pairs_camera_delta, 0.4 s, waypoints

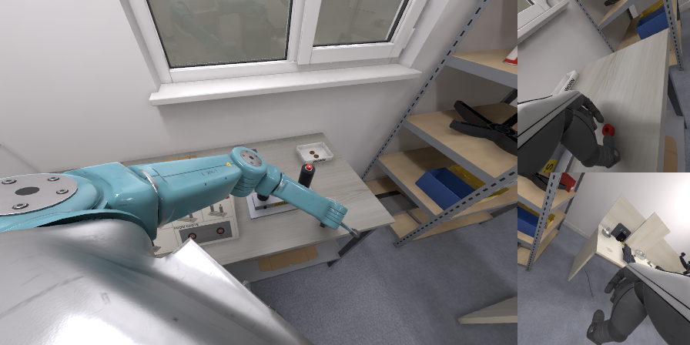R 568 196 305, 0 67 74, 98 15 -14, 22, tips 16 21 106, 17 72 108, 6 44 74. L 259 180 691, -1 67 74, -41 68 -61, 16, tips 17 -25 107, 17 -68 108, 6 -44 74. Base. Head 36 48. Camera 638, 0 -67 -74

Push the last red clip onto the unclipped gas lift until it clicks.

R: position x=+0 y=+0 z=+0 thumb thumb_x=+0 thumb_y=+0 thumb_z=+0 index index_x=+0 index_y=+0 index_z=+0 middle middle_x=+0 middle_y=+0 middle_z=+0 | L: position x=+0 y=+3 z=+3 grip=-7 thumb thumb_x=+0 thumb_y=-4 thumb_z=+0 index index_x=+1 index_y=+9 index_z=+0 middle middle_x=+0 middle_y=+0 middle_z=+0 | base forward=+0 left=+0 turn_left=+0.0 | head pan=-0.1 tilt=+0.0
